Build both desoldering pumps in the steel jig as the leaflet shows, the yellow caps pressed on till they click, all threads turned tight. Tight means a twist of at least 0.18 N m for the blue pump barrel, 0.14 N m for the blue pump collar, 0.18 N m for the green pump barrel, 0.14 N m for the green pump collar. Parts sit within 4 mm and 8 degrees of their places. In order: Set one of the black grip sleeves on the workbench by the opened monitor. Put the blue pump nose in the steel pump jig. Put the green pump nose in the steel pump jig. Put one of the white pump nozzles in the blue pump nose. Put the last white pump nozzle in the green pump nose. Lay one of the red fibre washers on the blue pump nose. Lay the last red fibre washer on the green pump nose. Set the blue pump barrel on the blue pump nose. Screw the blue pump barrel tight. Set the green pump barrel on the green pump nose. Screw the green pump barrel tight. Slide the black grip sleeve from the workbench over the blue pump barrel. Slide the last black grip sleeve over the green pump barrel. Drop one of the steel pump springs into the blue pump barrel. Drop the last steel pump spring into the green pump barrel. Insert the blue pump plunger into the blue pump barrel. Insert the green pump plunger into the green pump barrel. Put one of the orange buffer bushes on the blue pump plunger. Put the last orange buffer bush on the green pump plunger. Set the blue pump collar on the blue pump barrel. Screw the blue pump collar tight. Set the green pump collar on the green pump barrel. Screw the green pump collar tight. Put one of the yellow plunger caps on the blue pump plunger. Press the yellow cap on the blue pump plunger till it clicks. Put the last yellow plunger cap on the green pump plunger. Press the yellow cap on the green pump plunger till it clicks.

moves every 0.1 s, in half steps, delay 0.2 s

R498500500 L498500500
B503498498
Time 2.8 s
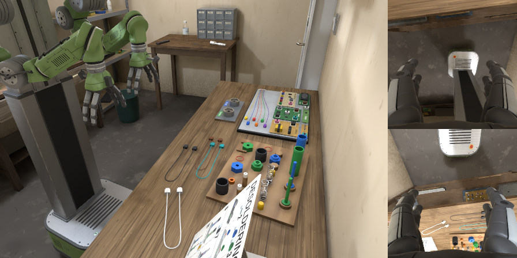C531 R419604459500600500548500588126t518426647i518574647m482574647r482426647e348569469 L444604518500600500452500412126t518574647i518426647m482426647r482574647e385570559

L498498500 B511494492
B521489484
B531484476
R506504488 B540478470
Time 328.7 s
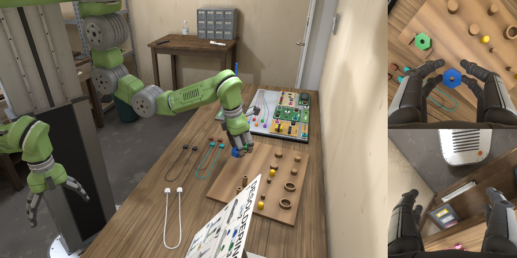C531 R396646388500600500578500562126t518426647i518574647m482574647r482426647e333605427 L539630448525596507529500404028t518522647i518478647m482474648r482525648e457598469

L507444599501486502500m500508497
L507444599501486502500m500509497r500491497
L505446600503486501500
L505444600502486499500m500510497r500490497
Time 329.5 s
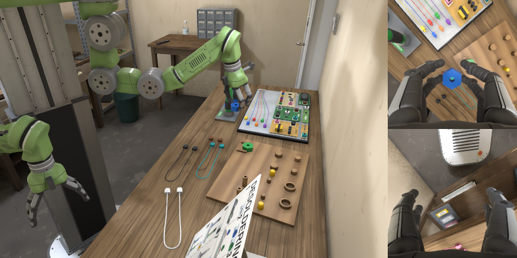C531 R396646388500600500578500562126t518426647i518574647m482574647r482426647e333605427 L542608488522597512547500412029t518522647i518478647m482475647r482525647e461585482

L503444597502486499500m500512496r500488496
L504442598502486499500m500513496
L506444597502488499500r500487496
L506444597502488499500m500513496
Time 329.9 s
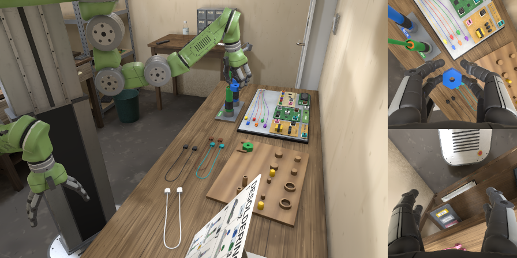C531 R396646388500600500578500562126t518426647i518574647m482574647r482426647e333605427 L544595512521597515557500418029t518522647i518478647m482475647r482525647e466576489

L504448598500486500500m500514496r500486496
L504454601500486500500
L504466605502486499500m500515496r500485496
L506482609502484499500
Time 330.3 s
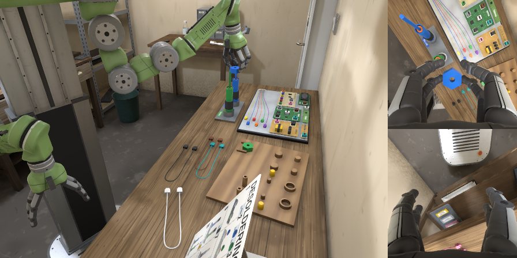C531 R396646388500600500578500562126t518426647i518574647m482574647r482426647e333605427 L545586531519597516564500423029t518522647i518478647m482475647r482525647e472565499

L505502607502484499500r500484496
L505518603502486499500m500516495r500484495e517498548
L505524587503488498500
L505520562503492496500m500517495r500483495
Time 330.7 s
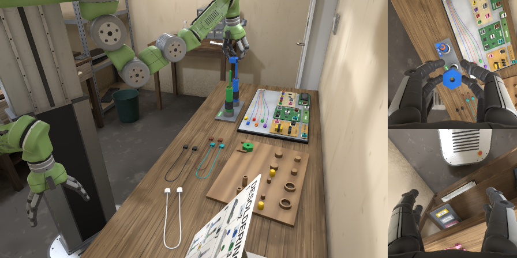C531 R396646389500600500578500562126t518426647i518574647m482574647r482426647e333605427 L547586555517597518572500431029t518522647i518478647m482475647r482525647e477562511

L502514536501496497500
L500504512502498499500m500518495r500482495
L497500499
hold
